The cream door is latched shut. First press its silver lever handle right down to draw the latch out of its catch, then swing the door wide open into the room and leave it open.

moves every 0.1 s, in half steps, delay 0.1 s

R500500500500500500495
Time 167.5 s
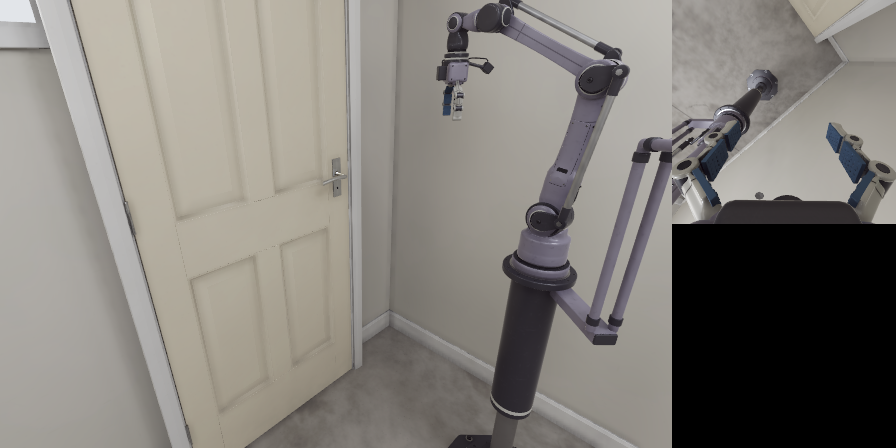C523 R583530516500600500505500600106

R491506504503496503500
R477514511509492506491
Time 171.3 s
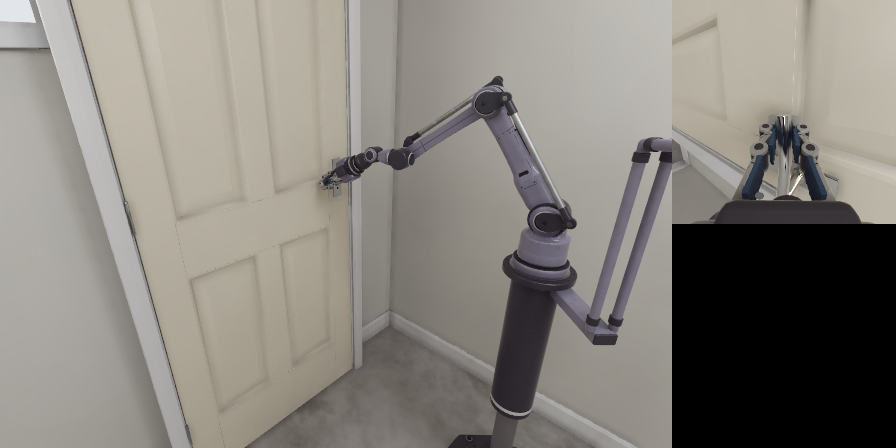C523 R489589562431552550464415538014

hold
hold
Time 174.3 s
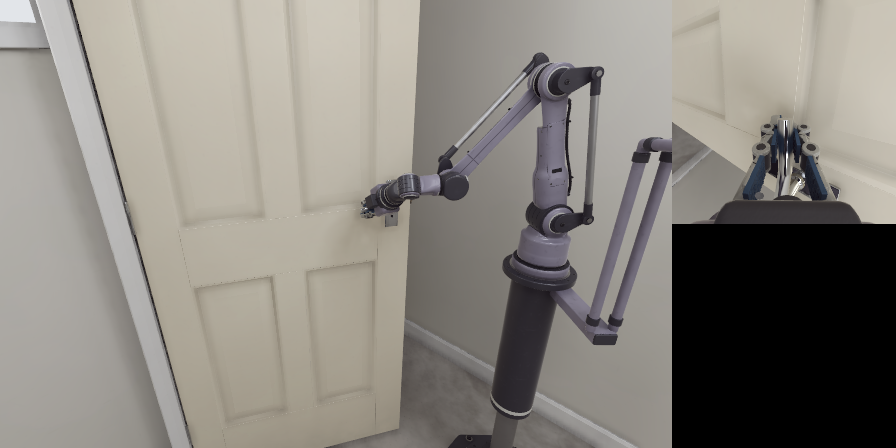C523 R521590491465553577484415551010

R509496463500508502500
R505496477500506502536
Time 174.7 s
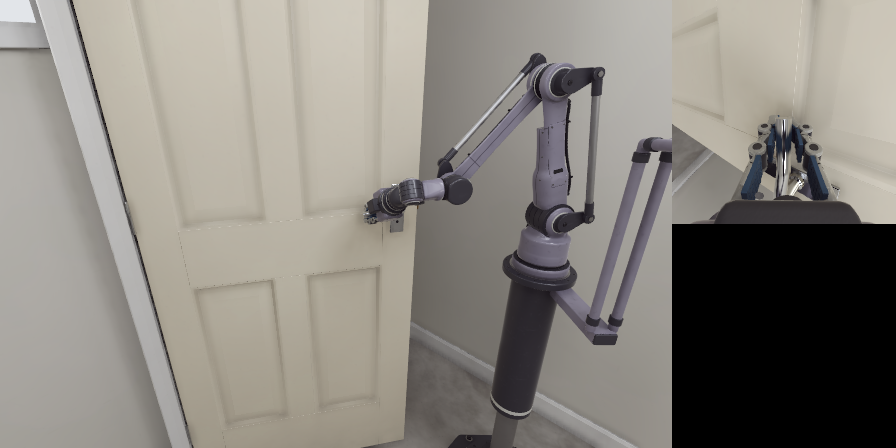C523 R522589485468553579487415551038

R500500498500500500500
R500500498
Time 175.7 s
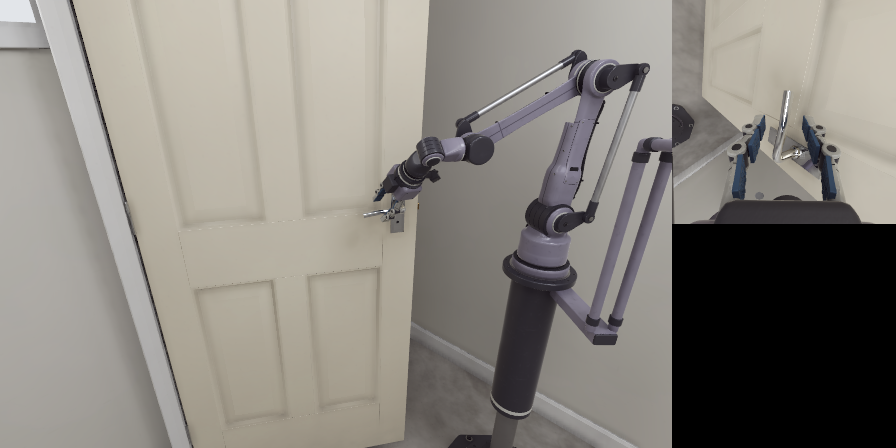C523 R535576473468578554467437571039

R602454528459486480500
R606460545463490483482
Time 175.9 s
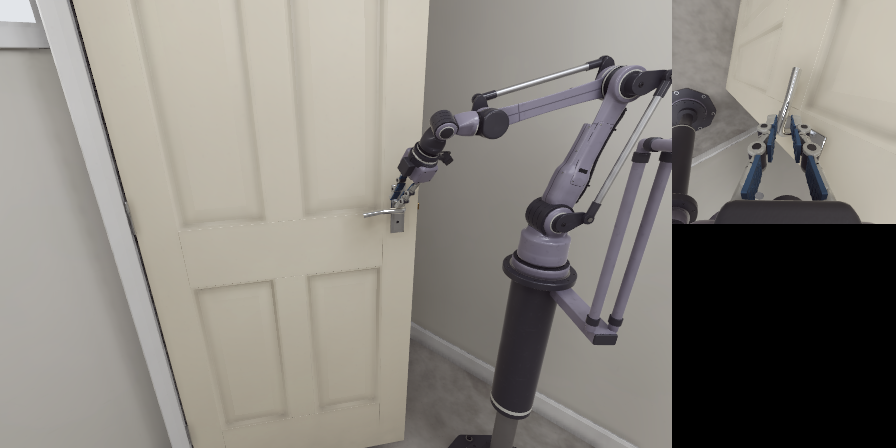C523 R546572475472588539458452577016

R596464553468494488500
R586470555473498494500
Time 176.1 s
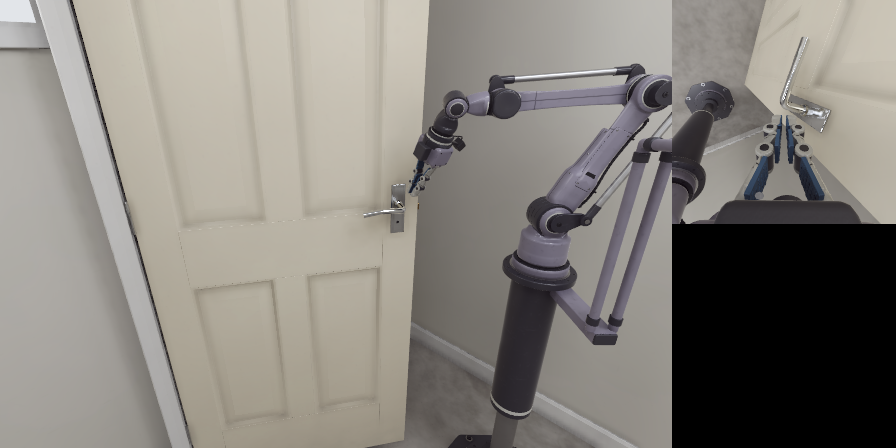C523 R557568481475593527455464582000

R573472558476500496500
R561474564478500499500
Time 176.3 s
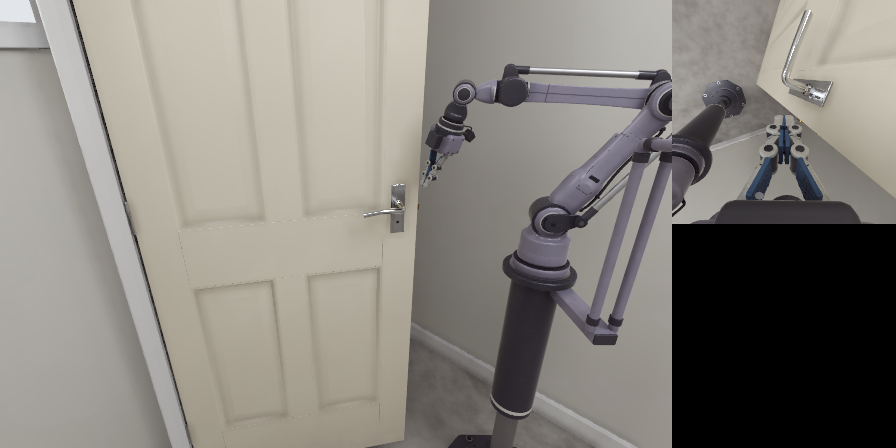C523 R565565487476595518454473585000

R550472569477500501500
R535472578476496505500
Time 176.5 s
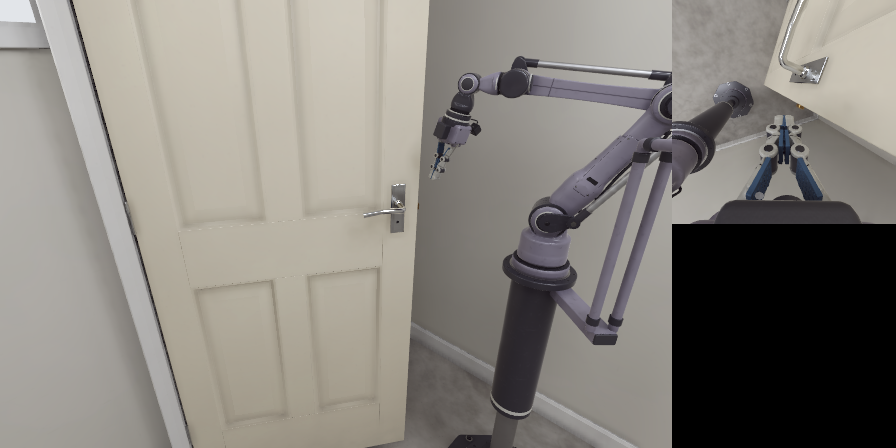C523 R571562494475596509454480587000

R519472587475494511500
R496472589472490516500
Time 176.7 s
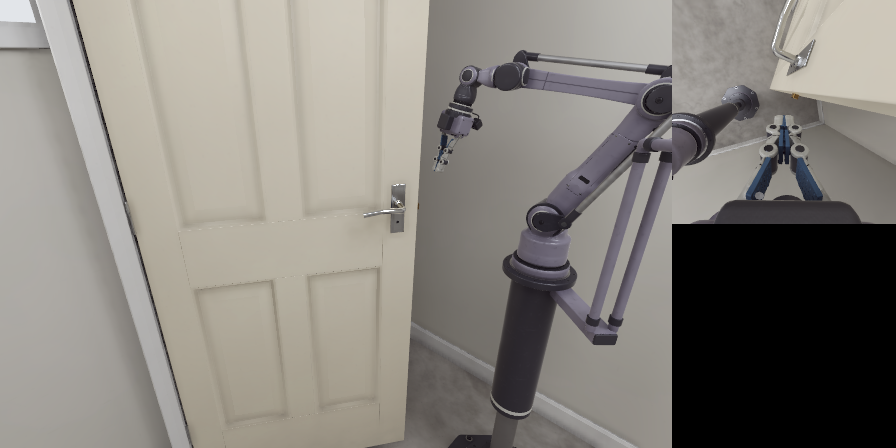C523 R573558503471596499453487587000

R472474586468484521500
R445478567468480523500
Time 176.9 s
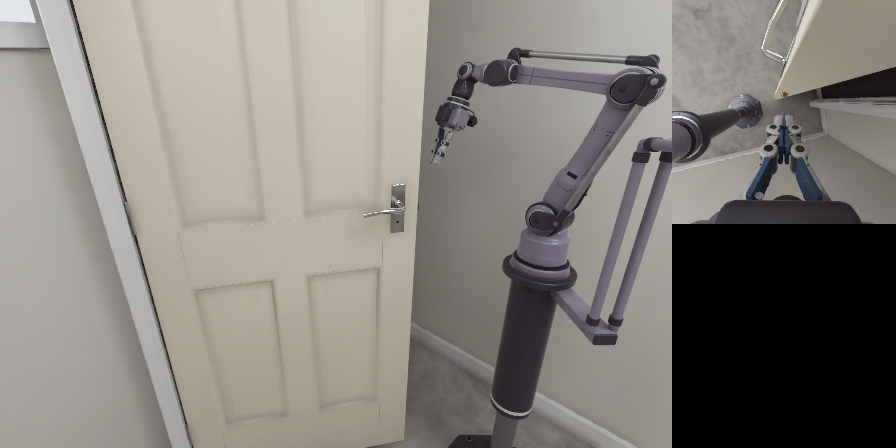C523 R570555512464592485449494586000

R422482543467476525500
R407486509467474525500
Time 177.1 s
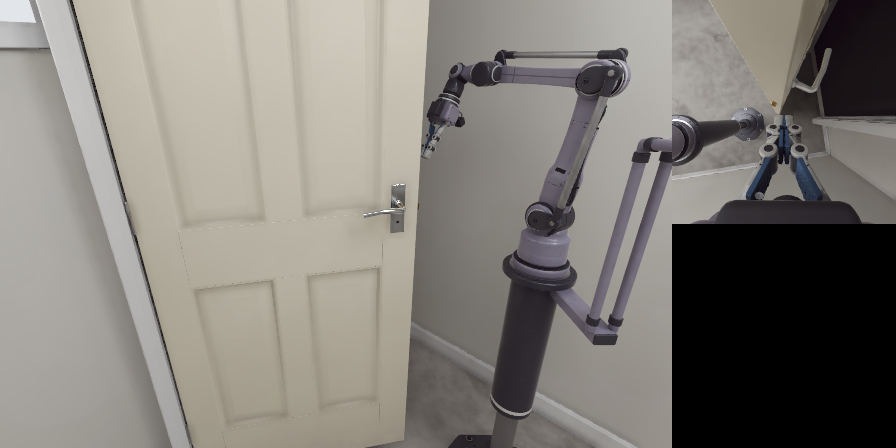C523 R562553517457586471442499581000

R405490478467472525500
R435494460472474522500
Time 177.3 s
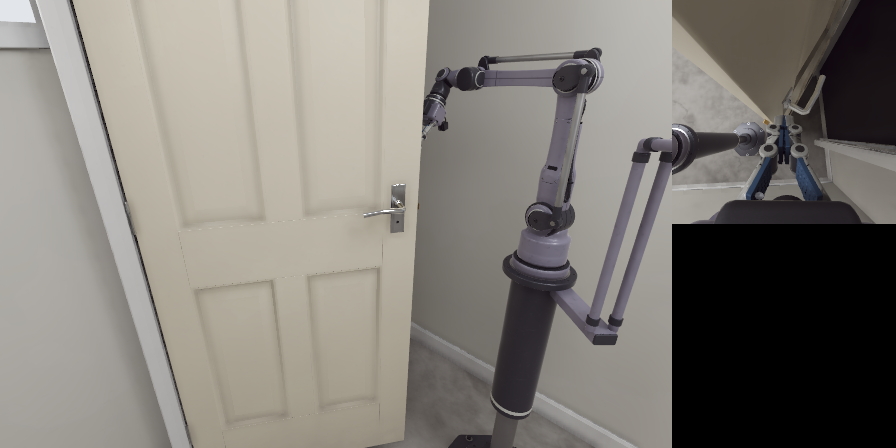C523 R552552516454577456433502575000

R478498456478476515500
R505500446481480510500
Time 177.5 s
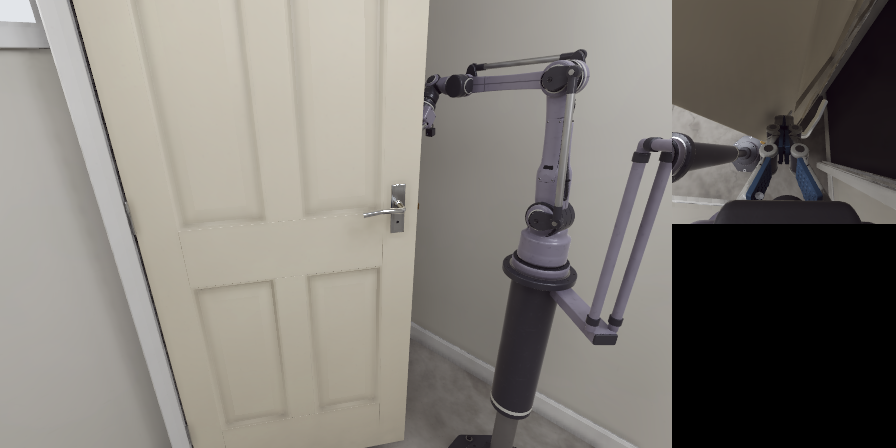C523 R549552512453570446427504568000

R513500425484482507500
R516500405487482503500
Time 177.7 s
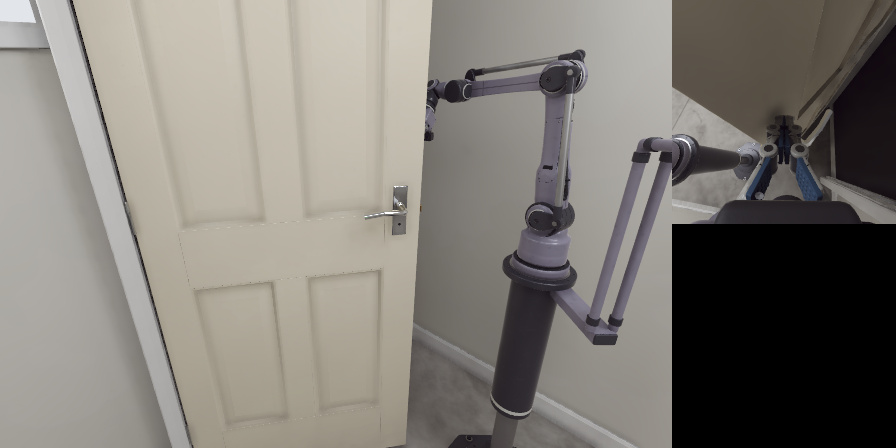C523 R550552504455565438422506563000

R517500391489482502500
R515500382491482502500
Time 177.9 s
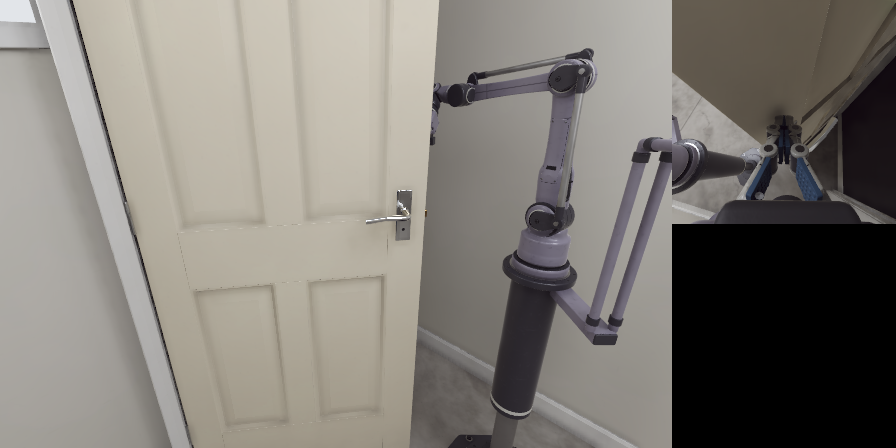C523 R551552492459562433418508557000

R513500382492484500500
R508500385492484500500
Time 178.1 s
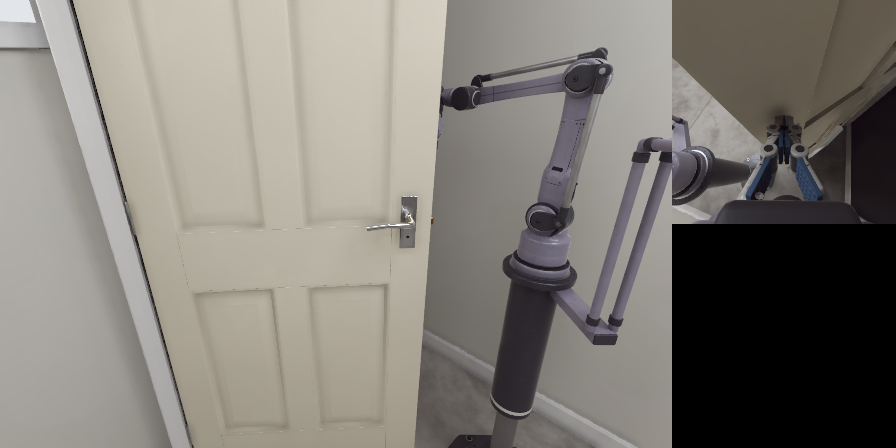C523 R553552480463560429415509551000

R505500384492482500500
R500500385492480500500
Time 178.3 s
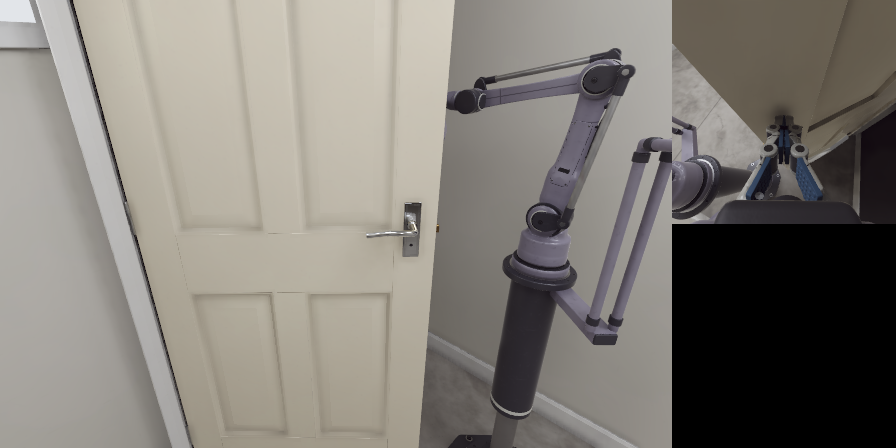C523 R553552467468557425412510545000

R496500384492480500500
R492500385492482500500
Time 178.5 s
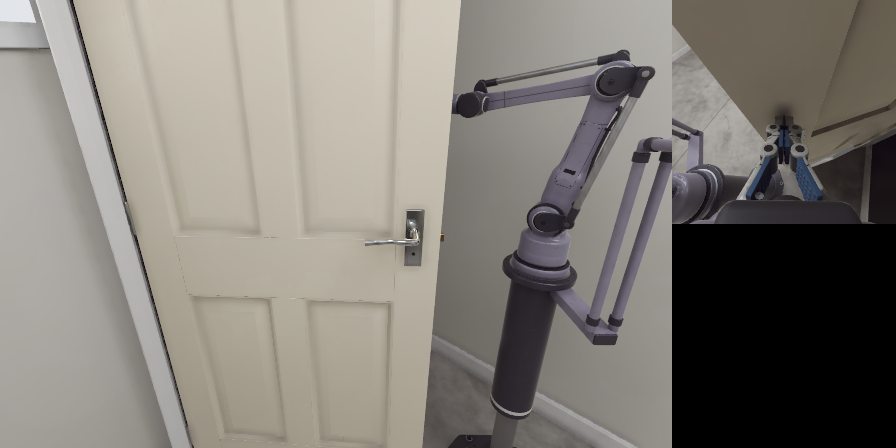C523 R552552454474555421408512538000

R488500384492484500500
R484500385494484501500
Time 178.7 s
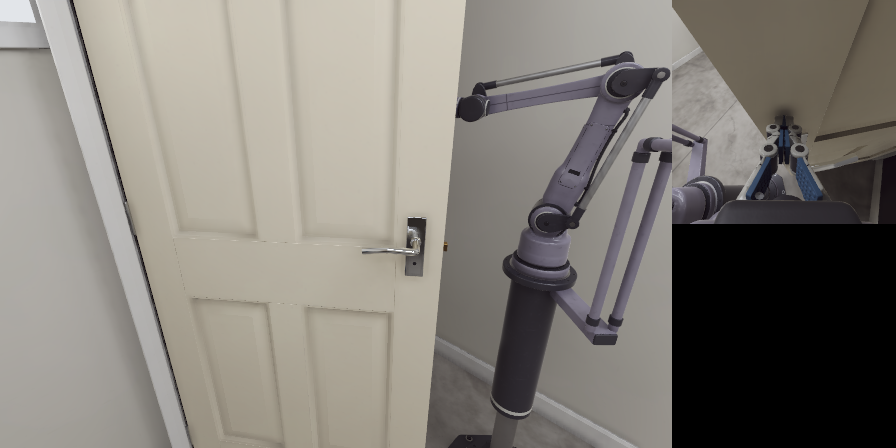C523 R551552442479553418406513532000

R479500386494484501500
R475500389494486501500
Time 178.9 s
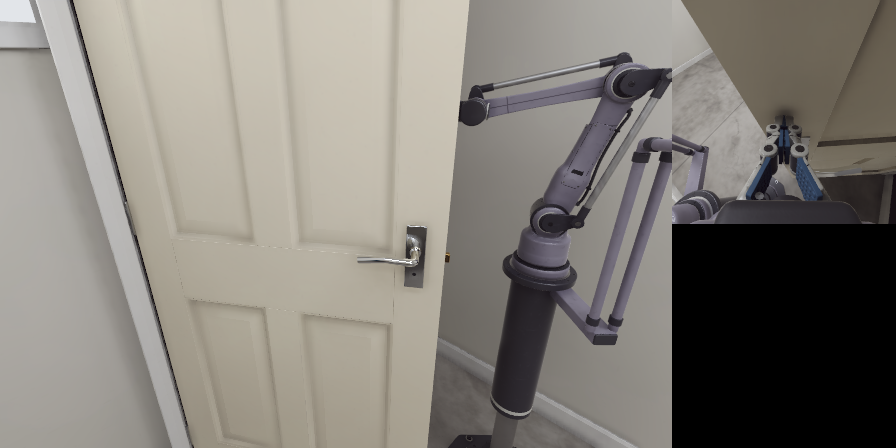C523 R549552429485551415404513525000

R471500388494488501500
R468500390494490501500
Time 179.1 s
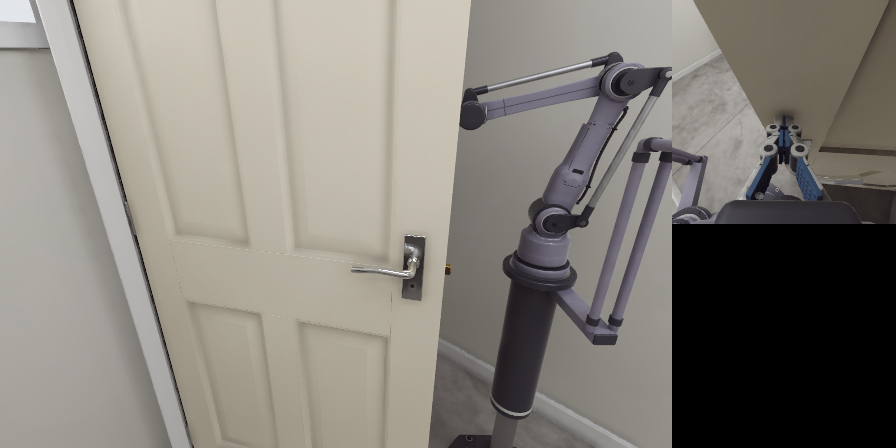C523 R546552417489549414403514520000

R464500391493490503500
R460500392495492503500
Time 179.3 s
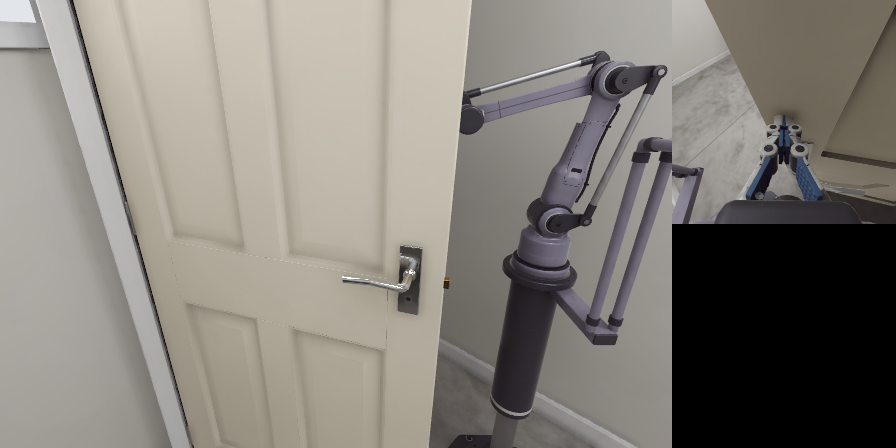C523 R543552406493547412402514516000

R455500393496494501500
R451500394496496501500
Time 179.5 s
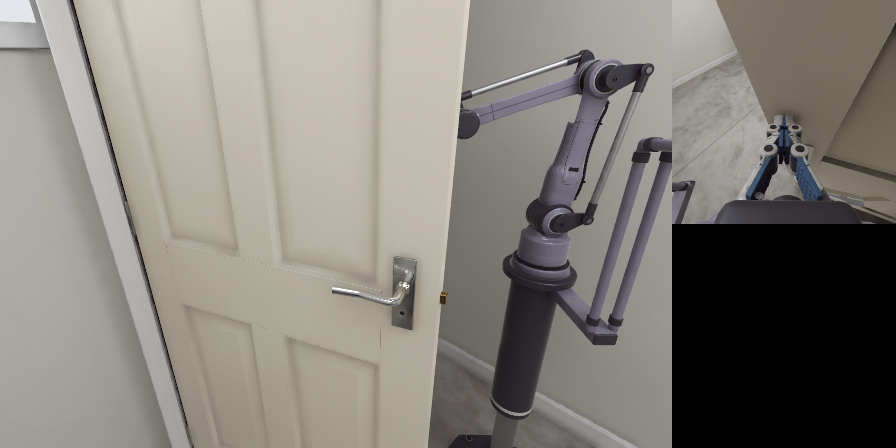C523 R538552394495546411402514512000

R446500397495498503500
R445500401
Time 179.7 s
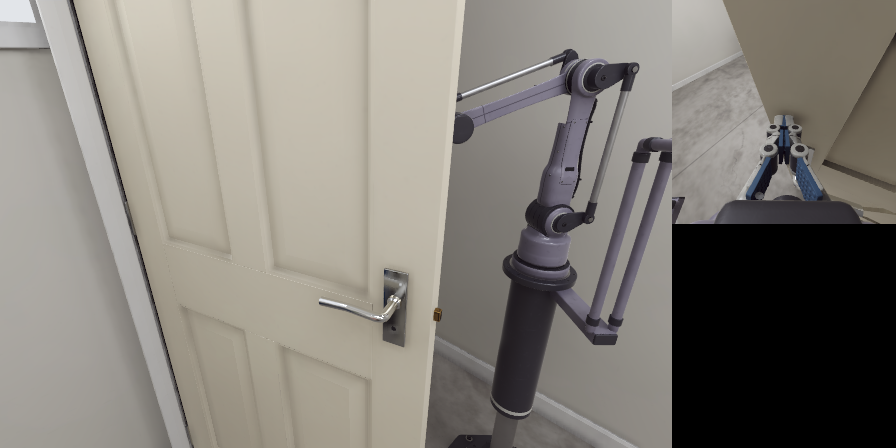C523 R533552383496545411401513511000

R446500405497500503500
R445500411495500503500
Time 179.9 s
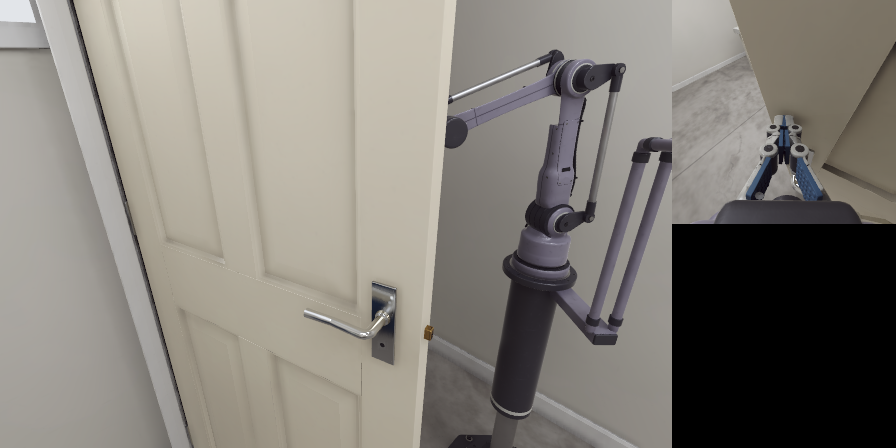C523 R528552372496544410401512510000

R443500419495502503500
R446502426497504503500
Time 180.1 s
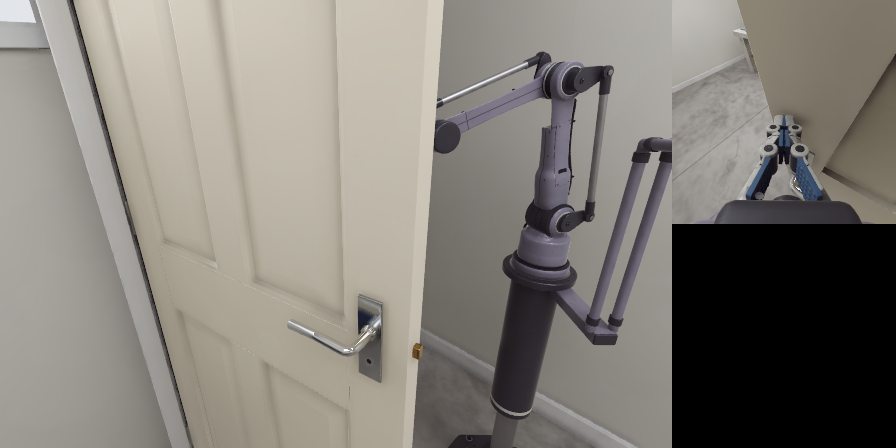C523 R522552363496542409401512510000

R448502430497504503500
R451502439
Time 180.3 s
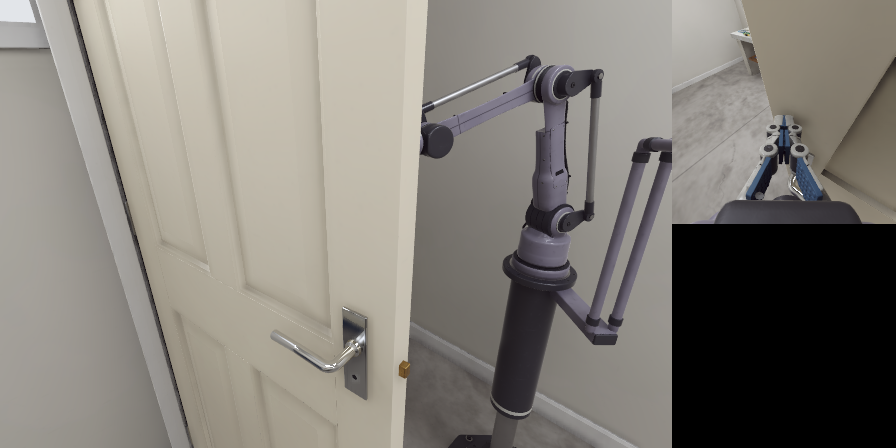C523 R517552356495541409401511511000

R454500444498504501500
R458500449496504501500
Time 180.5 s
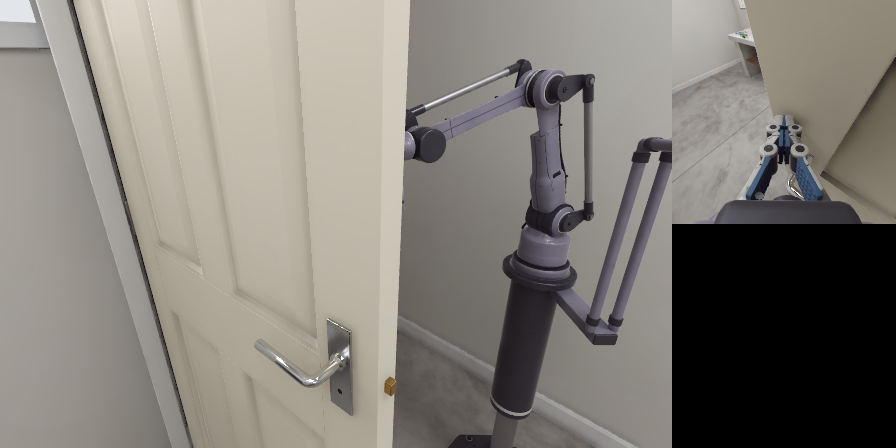C523 R512553350494541409401510511000

R463500456496504501500
R476502472
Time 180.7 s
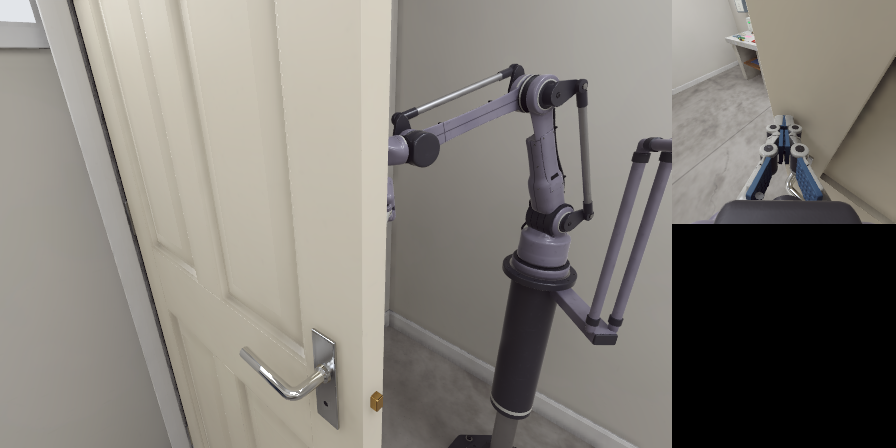C523 R508552345493539408401510512000

R490500489500502502500
hold
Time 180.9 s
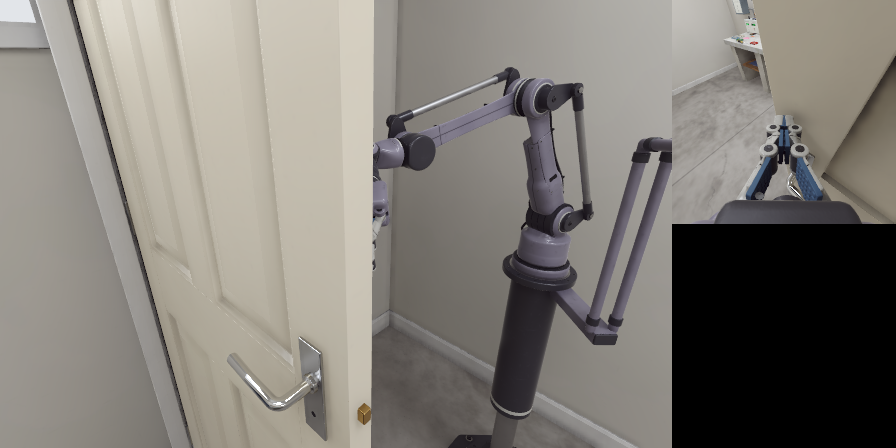C523 R506553343492539408401510513000

R500500502
hold
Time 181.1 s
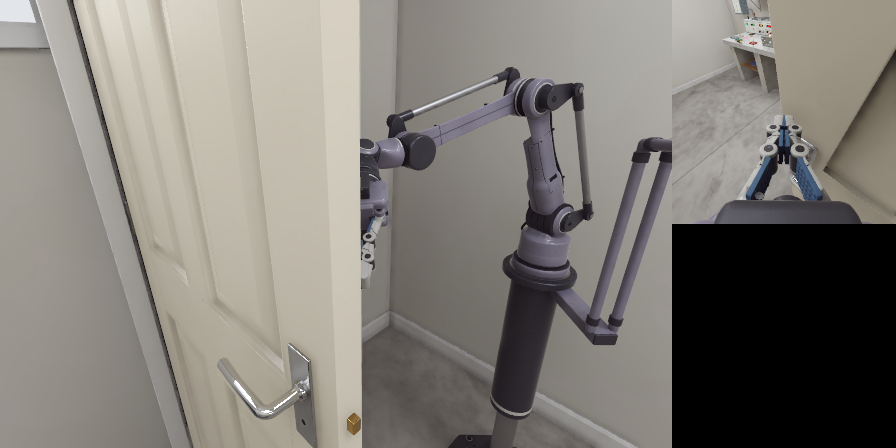C523 R506553343492539408401510513000

hold
hold
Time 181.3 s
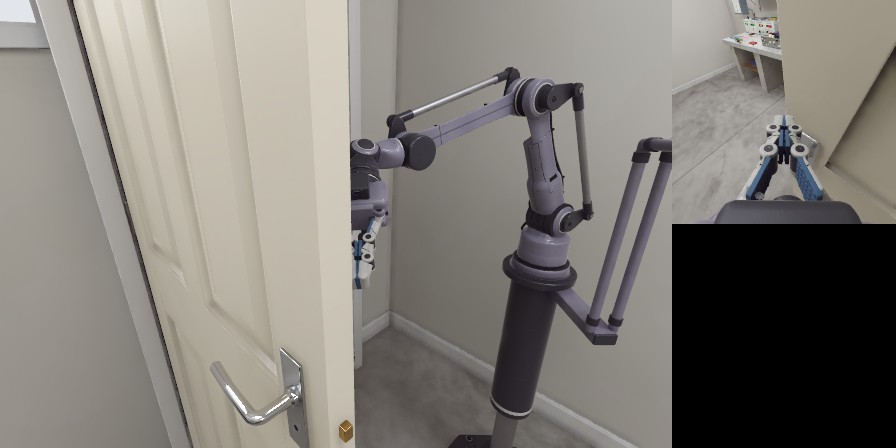C523 R506553343492539408401510513000

hold
R511494523500500500532
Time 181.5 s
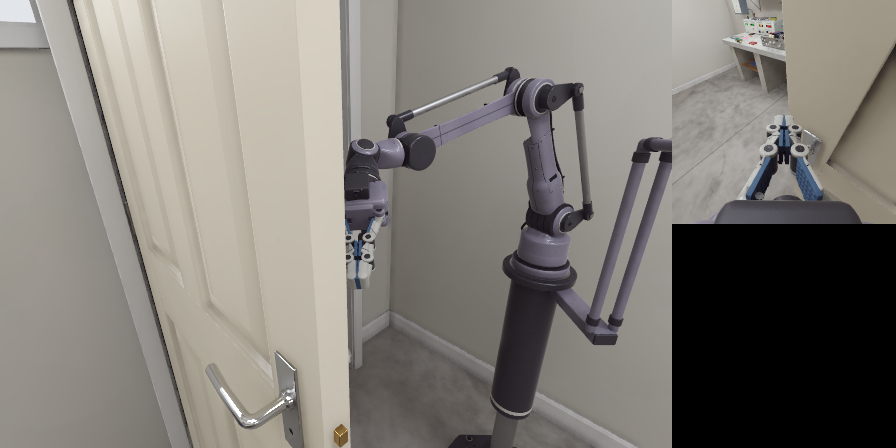C523 R506553343492539408401510513000

R522488546500500500540
R529486560500500500540
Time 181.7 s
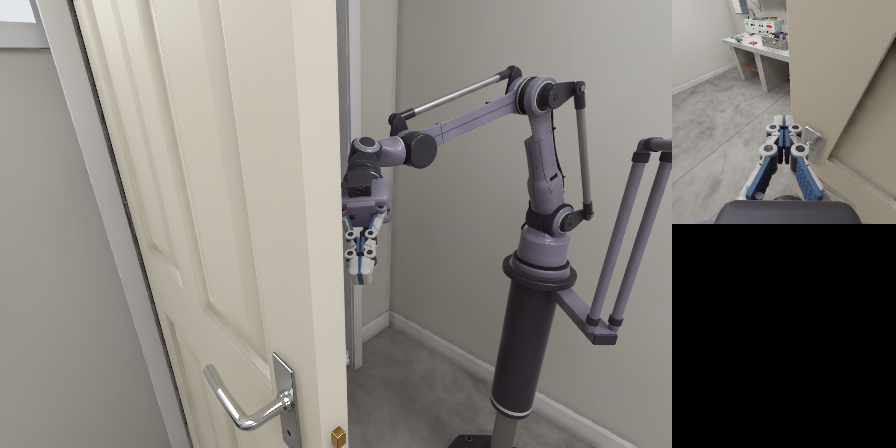C523 R509551348491539408401510513013

R531486561500500500540
R525488553500500500540
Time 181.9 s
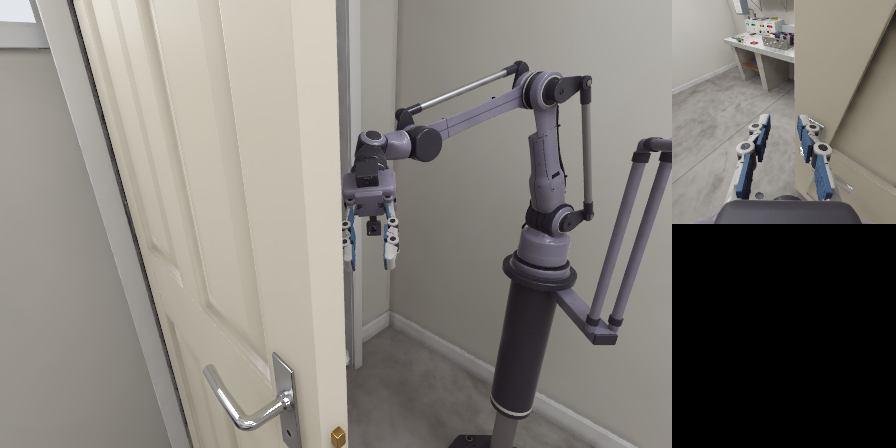C523 R512550355491539408401510513052

R516490537500500500540
R508494516500498500540
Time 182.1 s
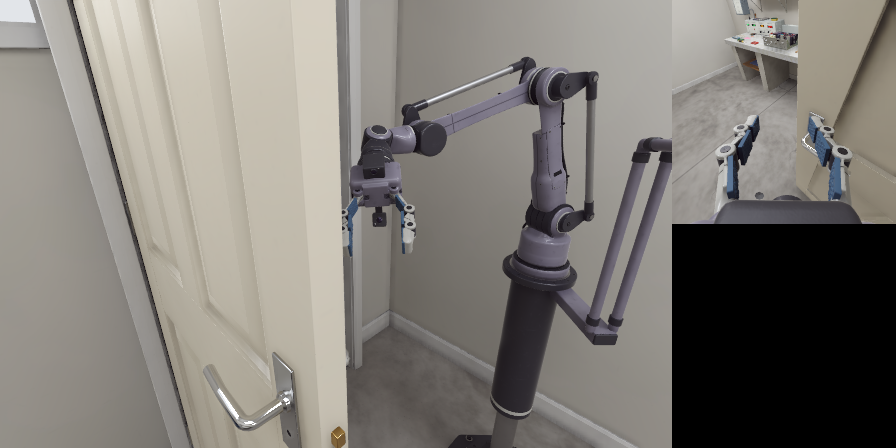C523 R514549359491539408401509514088

R503498505
hold
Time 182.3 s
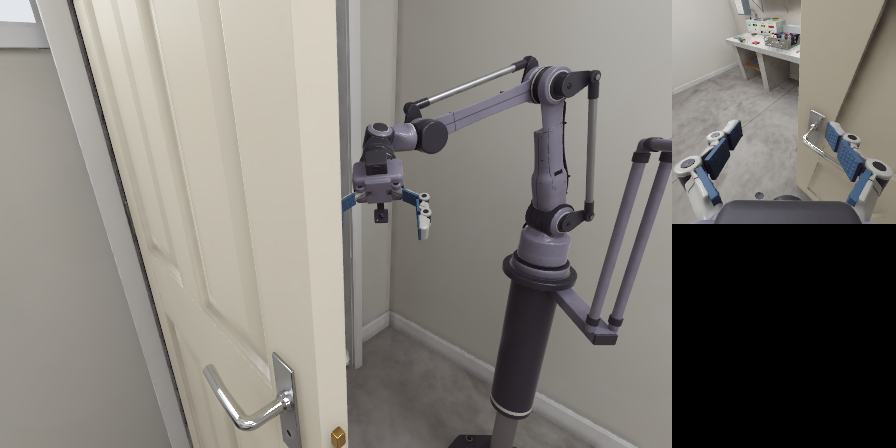C523 R514548360492539408401509513106

hold
hold
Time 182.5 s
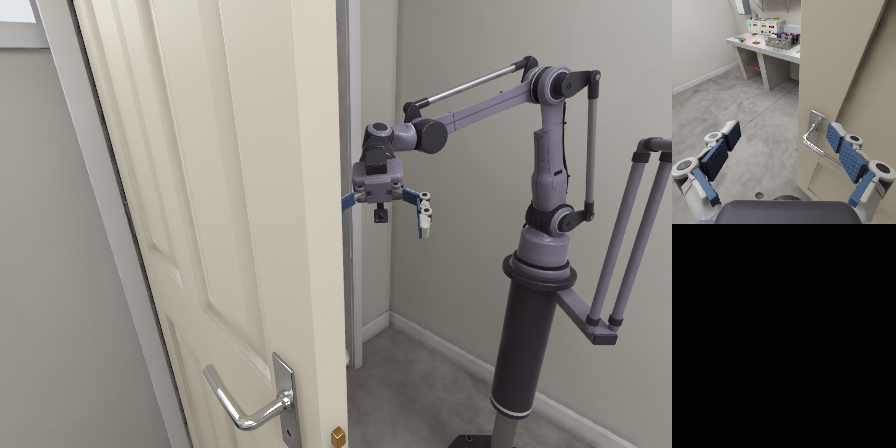C523 R514549360492539408401509513106

hold
hold
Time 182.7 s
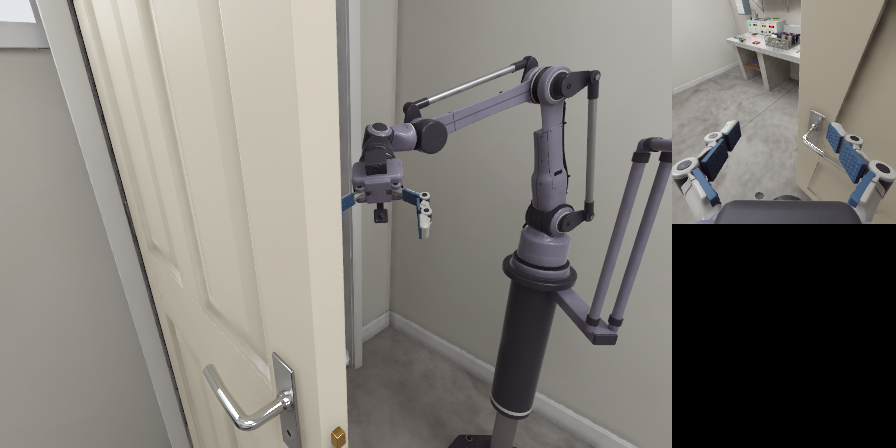C523 R514549360492539408401509513106

hold
hold
